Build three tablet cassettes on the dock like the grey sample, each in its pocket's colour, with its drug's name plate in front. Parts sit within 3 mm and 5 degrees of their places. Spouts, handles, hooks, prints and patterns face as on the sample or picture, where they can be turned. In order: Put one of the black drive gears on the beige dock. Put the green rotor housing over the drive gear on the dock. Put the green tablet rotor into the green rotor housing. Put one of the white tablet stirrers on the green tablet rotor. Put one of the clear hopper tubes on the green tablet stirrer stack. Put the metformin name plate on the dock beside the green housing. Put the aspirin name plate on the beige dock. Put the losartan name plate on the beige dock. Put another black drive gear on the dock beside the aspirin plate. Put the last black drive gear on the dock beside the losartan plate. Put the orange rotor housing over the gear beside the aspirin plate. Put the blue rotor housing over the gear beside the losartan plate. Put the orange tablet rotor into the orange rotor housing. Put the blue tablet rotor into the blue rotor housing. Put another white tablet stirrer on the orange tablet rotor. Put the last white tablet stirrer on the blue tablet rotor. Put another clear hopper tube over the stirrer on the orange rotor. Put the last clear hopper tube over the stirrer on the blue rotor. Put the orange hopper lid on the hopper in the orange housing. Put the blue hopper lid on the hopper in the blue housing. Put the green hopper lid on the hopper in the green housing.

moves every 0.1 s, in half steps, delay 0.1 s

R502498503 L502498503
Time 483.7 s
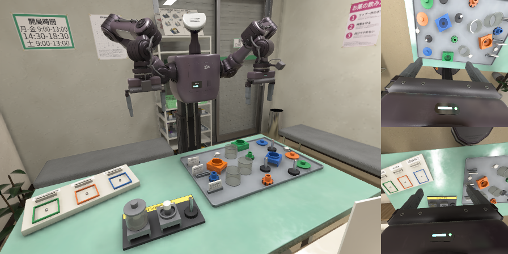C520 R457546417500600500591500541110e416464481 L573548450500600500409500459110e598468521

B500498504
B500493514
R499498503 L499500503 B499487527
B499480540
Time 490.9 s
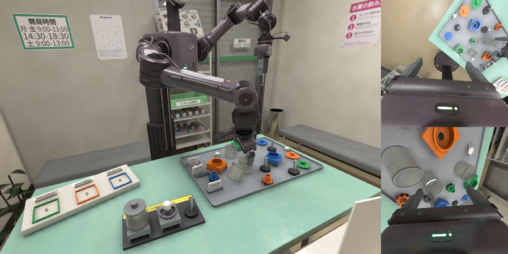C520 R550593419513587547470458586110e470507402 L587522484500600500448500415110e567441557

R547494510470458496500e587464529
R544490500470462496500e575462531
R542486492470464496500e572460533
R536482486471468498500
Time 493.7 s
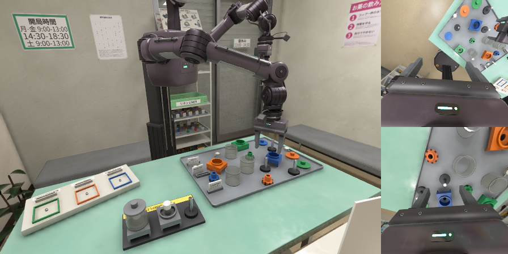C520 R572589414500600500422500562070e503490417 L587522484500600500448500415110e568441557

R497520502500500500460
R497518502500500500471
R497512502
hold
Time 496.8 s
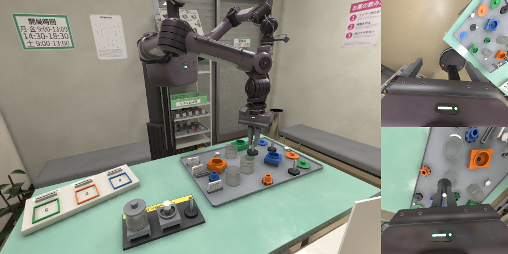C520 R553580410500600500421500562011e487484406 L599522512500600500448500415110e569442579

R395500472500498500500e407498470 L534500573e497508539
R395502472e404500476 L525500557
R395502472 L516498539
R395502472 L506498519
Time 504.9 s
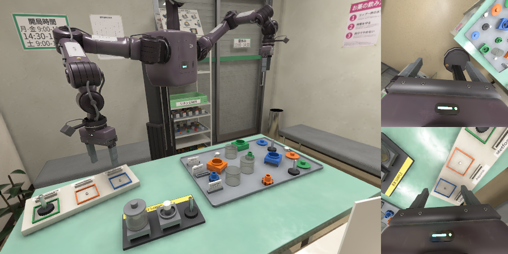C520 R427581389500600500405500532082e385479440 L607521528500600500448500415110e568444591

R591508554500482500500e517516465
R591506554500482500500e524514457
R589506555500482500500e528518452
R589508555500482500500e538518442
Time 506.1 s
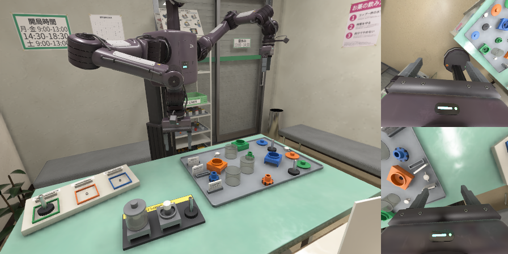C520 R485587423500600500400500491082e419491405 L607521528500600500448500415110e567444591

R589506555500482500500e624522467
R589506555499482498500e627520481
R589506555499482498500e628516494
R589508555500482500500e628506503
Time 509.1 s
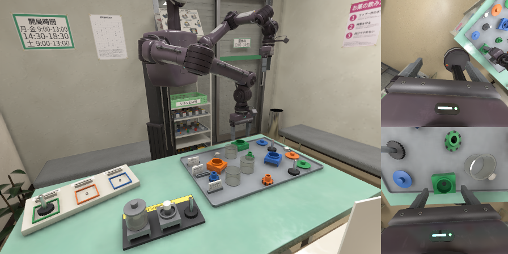C520 R558600465500600500410500456082e506502421 L607522528500600500448500415110e567444591

R497544499e507516512
R497534499
R497522499
R497512499
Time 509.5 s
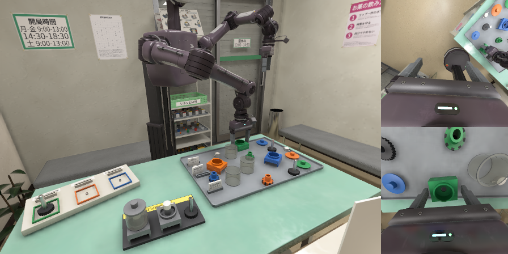C520 R558607465500600500410500456082e506505423 L607522528500600500448500415110e567444591

hold
hold
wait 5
R498498501500500500478
hold
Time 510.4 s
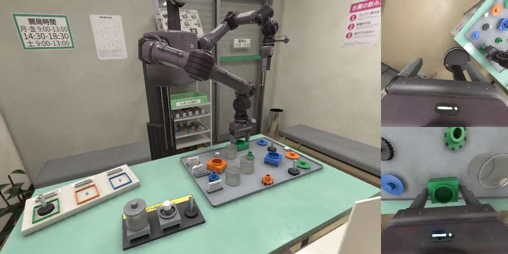C520 R558608465500600500410500456082e506506423 L607522528500600500448500415110e567444591

hold
hold
hold
hold
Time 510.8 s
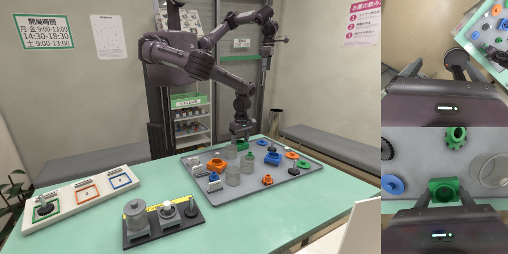C520 R558608465500600500410500456068e507506423 L607522528500600500448500415110e567444591

R495490498
R495476498
R491454496500502500490
R480428489500504500500
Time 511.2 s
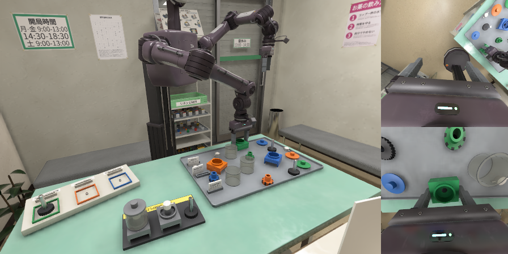C520 R557605465500600500410500456068e506503422 L607522528500600500448500415110e567444591

R462416478500506500500e471448461
R443420468500510500500e461432455
R426434459500514500500e447430452
R415452452501518502500e427448449 Le504498491
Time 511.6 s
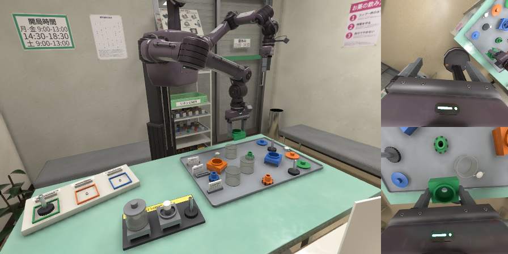C520 R550589461500600500408500460068e499493414 L607522528500600500448500415110e567444591

R409470448501520502500e414474450 Le503498489
R405484446501520502500e404492453
R405490446500520500500e397498460
R405492446500522500500e393500469
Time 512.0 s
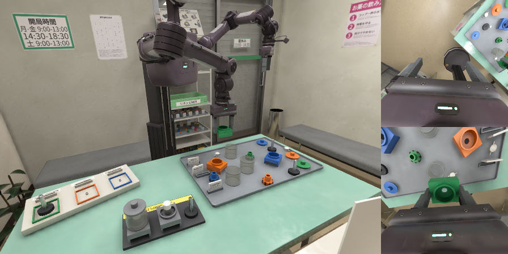C520 R528582448500600500403500476068e474486401 L607522528500600500448500415110e567444591

R405492446500524500500e383498477
R403496447501524502500e380502488
R405496446498522501500
R405494446498524501500
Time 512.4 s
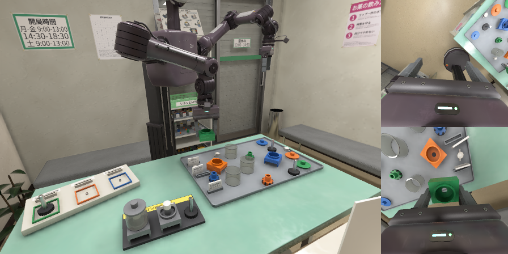C520 R510581437500600501400500491068e453486398 L607521528500600500448500415110e567444591

R408494447500524500500
R406494448500524500500
R403494447500526500500
R405494446498526501500
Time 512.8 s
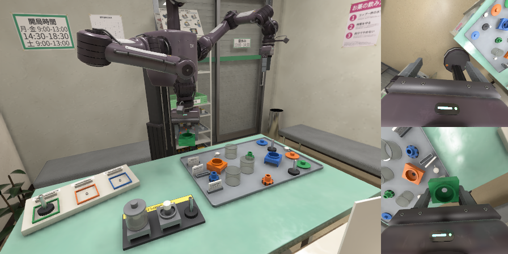C520 R490580425501600500400501509068e422489404 L607521528500600500448500415110e567444591

R406494448499526503500
R406494448501526502500e416490571
R406494448500526500500e429466570 Le501498493
R406494448498526501500e445454566
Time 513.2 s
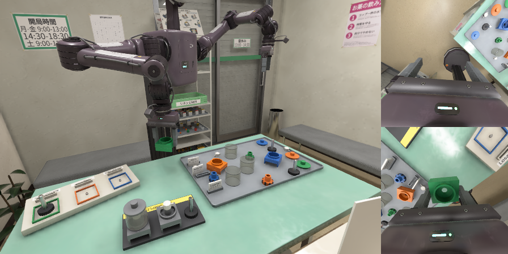C520 R469578413500600501404500529068e398491420 L607521528500600500448500415110e567444591

R408492447498524501500e463446553
R408492447500524500500e472450548
R408494447497524499500
R404494449498524501500
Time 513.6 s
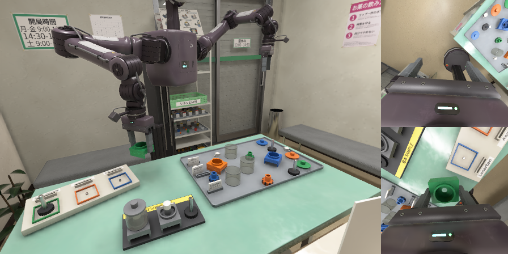C520 R448577401500600501412500547068e389479434 L607521528500600500448500415110e567443591

R406492448500524500500
R407494449500524500500e490498522
R407494449498522501500
R407494449498520501500
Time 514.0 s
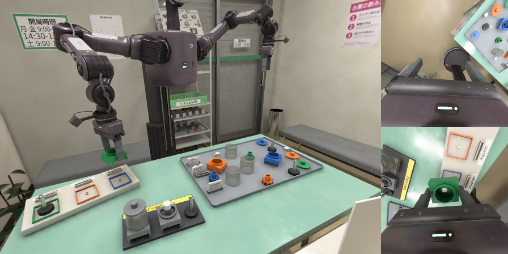C520 R427576389500600500422500562068e385476442 L607521528500600500448500415110e567444591

R407494449500520500500
R407494449500520500500
R407496449498520501500e509508479
R408502447498518501500
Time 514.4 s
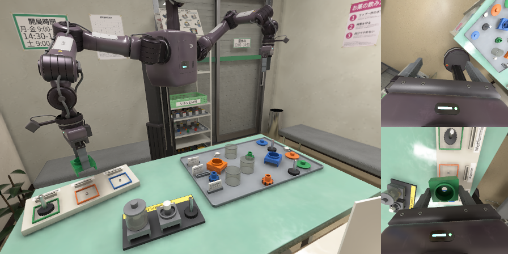C520 R404575376501600500434500575067e386476440 L607521528500600500448500415110e567444590

R410512450500512500500
R412526454
R429540460
R456552475
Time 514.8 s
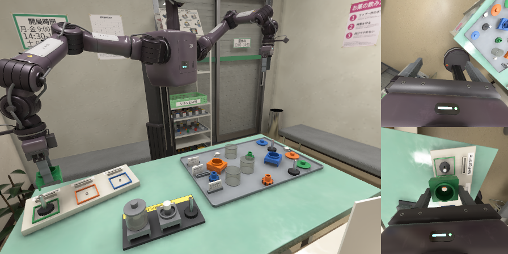C520 R385580364501600501440500580067e391479430 L607521528500600500448500415110e567444591

R478550490
R491534500
R498516505498500501500
R500506504
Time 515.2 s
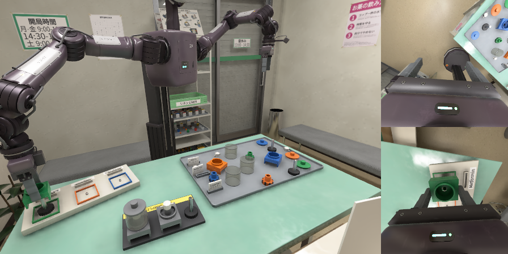C520 R380590362500600500439500580067e393483426 L607521528500600500448500415110e567444591

hold
R501500502
hold
hold
hold
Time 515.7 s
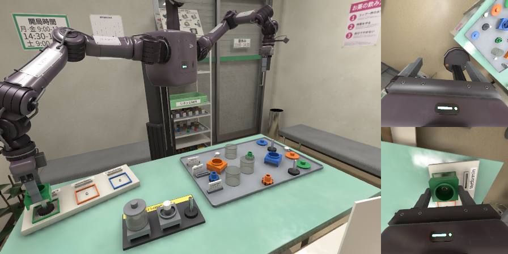C520 R380590362500600500440500580067e394483426 L607521528500600500448500415110e567444591

R502498503
R503496505
R504498507500502500500
R503504505
R499508503
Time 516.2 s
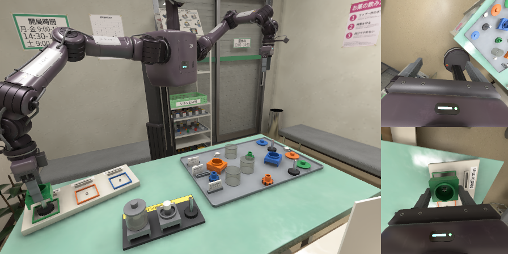C520 R381590362500600500440500580067e393483427 L607521528500600500448500415110e567444591

R498508501
R499508503
R500510504
R500510504
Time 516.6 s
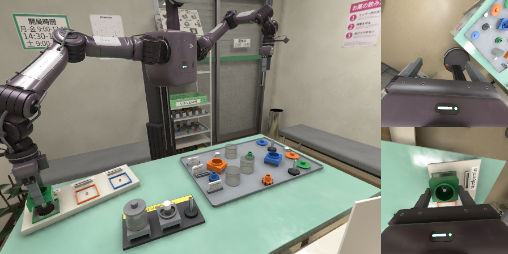C520 R381593362500600500440500580067e394484426 L607521528500600500448500415110e567444591

R499508503
R499508503
R499508503e501512497
R499508503
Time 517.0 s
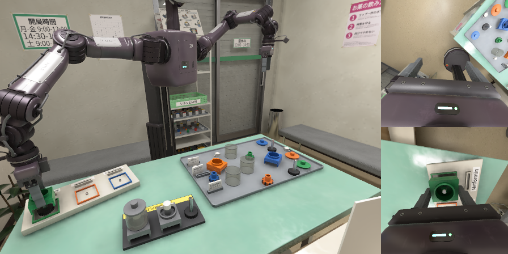C520 R381595362500600500440500580067e394485425 L607521528500600500448500415110e567444591

R499508503
R499508503
R499508503
R499508503
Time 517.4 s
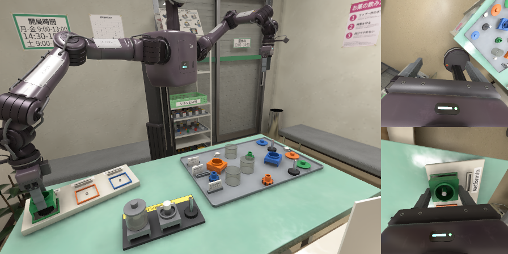C520 R381598362500600500440500580067e395487425 L607521528500600500448500415110e567444591

R499508503
R501510502
R499510503
R499508503
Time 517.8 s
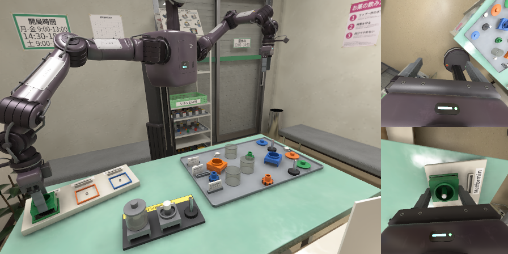C520 R381600362500600500440500580067e396488424 L607521528500600500448500415110e567444591

R499508503
R501506502
hold
hold
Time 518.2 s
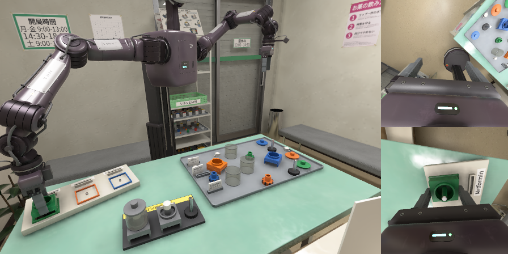C520 R381602362500600500440500580067e396488423 L607521528500600500448500415110e567444591

R499502503
hold
R498498501500500500500
hold
hold
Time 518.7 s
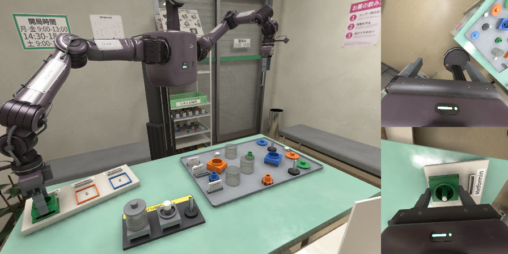C520 R381602362500600500440500580067e396488423 L607522528500600500448500415110e567444590

hold
R499498503
hold
hold
hold
R499498503500500500511
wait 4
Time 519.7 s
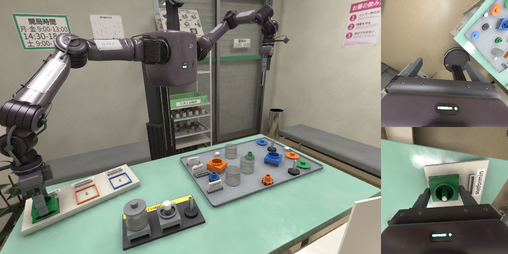C520 R381602362500600500440500580078e396488423 L607521528500600500448500415110e567444591

hold
R499494503
R500484504
R507472508
R530460517499500498500
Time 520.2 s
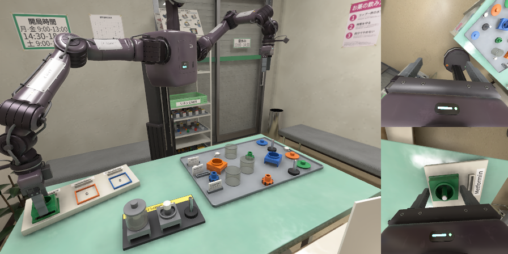C520 R381600362500600500440500580078e395487425 L607521528500600500448500415110e567444591

R560454528
R581466537
R593484542
R598496543e488504519
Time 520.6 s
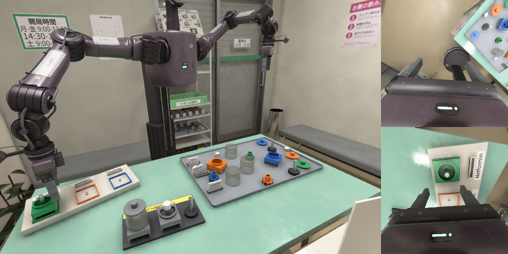C520 R395592368500600499440501580078e389482432 L607521528500600500448500415110e567444591

R600500542e495510507
R600502542e498510501
R598500543
R596498544
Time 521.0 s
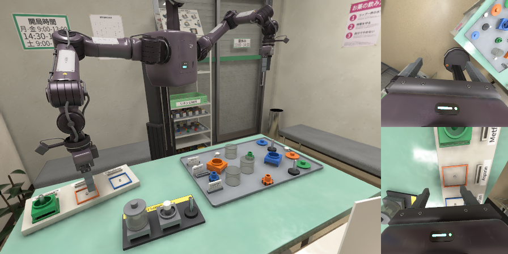C520 R415592376500600500440500580078e388483434 L607521528500600500448500415110e567444590

R596500544
R599500545
R598500543e522516467
R598500543e530518460
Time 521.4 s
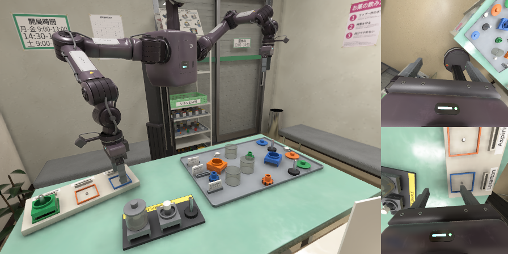C520 R437592386500600500440500580078e391484430 L607521528500600500448500415110e567444591

R598500543e538514453
R598500543e548514447
R598498543
R597498546
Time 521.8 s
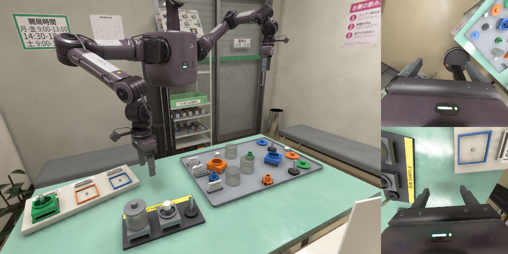C520 R461593396500600500440500580078e402489417 L607522528500600500448500415110e567444591

R599500545
R598500543
R596500544
R596500544
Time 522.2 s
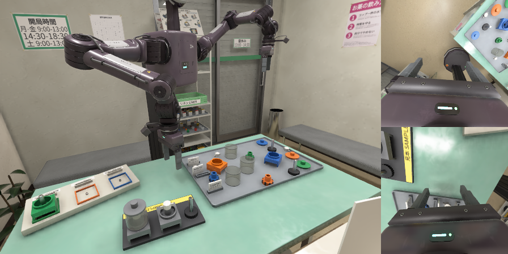C520 R481593404500600500440500580078e414491408 L607521528500600500448500415110e567444591

R598498543e608508459
R598498543
R597498541
R596500544
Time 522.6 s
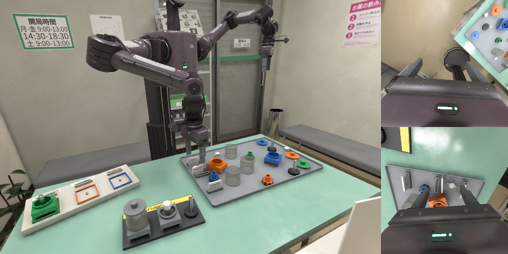C520 R503593413500600500440500580078e437493399 L607521528500600500448500415110e567444591

R596500544
R595500542
R597498541
R598498543e610502523
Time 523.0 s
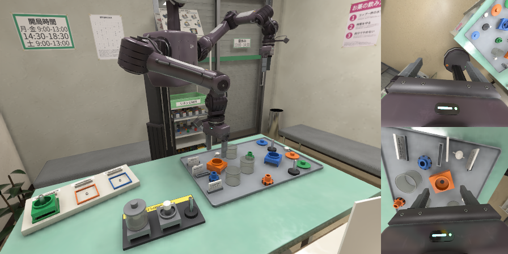C520 R524594422500600500440500580078e461496398 L607522528500600500448500415110e567444591

R595500542e605502530
R597500541
R593500542
R580498535
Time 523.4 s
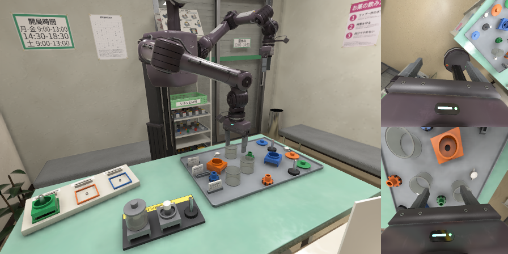C520 R549594432500600500440500580078e488498407 L607522528500600500448500415110e567444591

R562498529
R540500518
R522500510
hold
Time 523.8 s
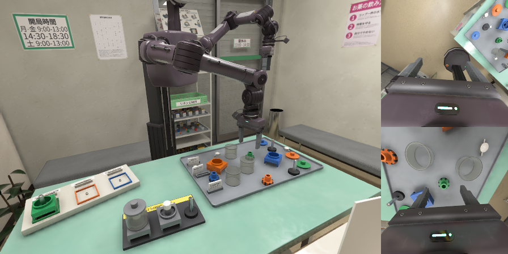C520 R561594438500600500440500580078e497499413 L607522528500600500448500415110e567444591

R498498501
hold
hold
R497508499500500500460
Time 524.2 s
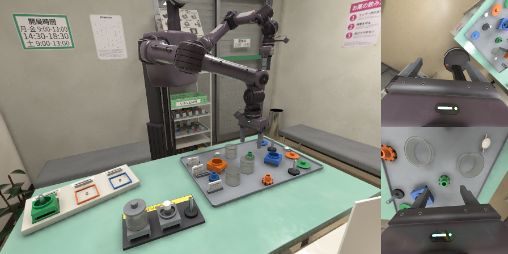C520 R563594438500600500440500580078e498499414 L607522528500600500448500415110e567444591

R497520499500500500460
R497534499500500500460
R497540499
R497538499
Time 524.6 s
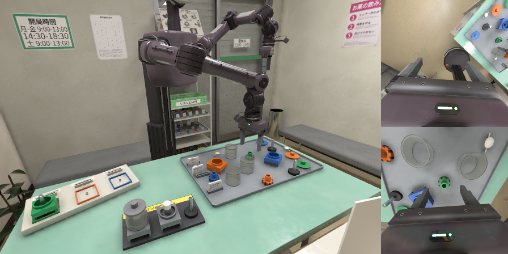C520 R563598438500600500440500580078e498501414 L607522528500600500448500415110e567444591

R497530499502500499465
R496520500
R497510499
hold
